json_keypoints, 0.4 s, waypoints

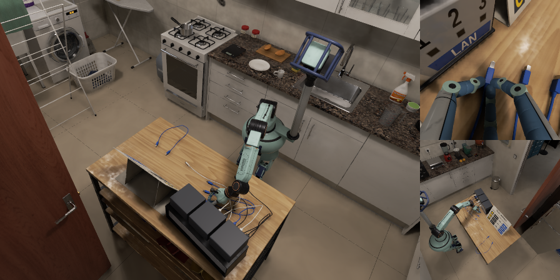R 671 91 21, 32 -54 -78, -94 -24 -22, 4, tips 0 -18 146, 8 4 147, -2 3 144. Base. Camera 1480 641 1574, -56 -41 -72, -64 77 6
{"arm": {"points": [632.6, 155.8, 114.9, 682.5, 94.3, 24.0, 659.8, 88.5, 18.6], "thumb": [0.0, -18.1, 145.8], "index": [7.8, 4.1, 147.0], "middle": [-2.0, 2.5, 143.6]}, "base": [0.0, 0.0, 0.000]}

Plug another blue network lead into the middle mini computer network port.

{"arm": {"points": [632.5, 155.8, 110.9, 683.6, 94.6, 20.2, 658.7, 88.2, 14.3], "thumb": [0.0, -1.8, 137.6], "index": [-12.8, -7.9, 131.5], "middle": [12.5, -7.4, 132.4]}}
